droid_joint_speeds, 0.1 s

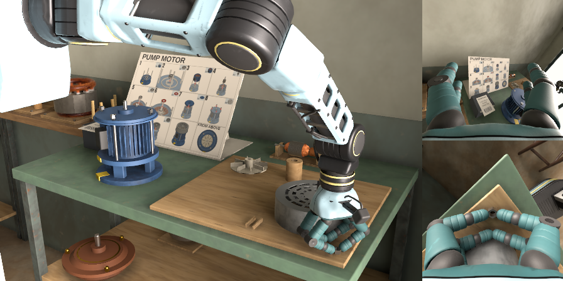R joints 84 92 -126 85 -86 48 32, 303 -572 1, 0 0 -100, -76 65 0, 10, tips 19 -13 108, 19 13 108, -19 7 108, -19 -7 108. L joints -1 22 55 127 -81 85 -108, 411 366 404, 80 -60 -7, -55 -77 31, 112, tips 19 66 131, 19 -66 131, -19 -66 131, -19 66 131. Torso joints 772. Base. Camera -441 -784 472, 80 51 -32, 54 -84 -1

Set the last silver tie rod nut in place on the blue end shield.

[0.00, 0.00, 0.00, 0.00, 0.00, 0.00, 0.00, 0.95, 0.000, 0.000, 0.000, 0.000, 0.000, 0.000, 0.000, 0.000, 0.000, 0.000, 0.000, 0.000, 0.00, 0.00, 0.00, 0.00, 0.00, 0.00, 0.00, 0.00, 0.000, 0.000, 0.000, 0.000, 0.000, 0.000, 0.000, 0.000, 0.000, 0.000, 0.000, 0.000, 0.000, 0.000, 0.000, 0.00]
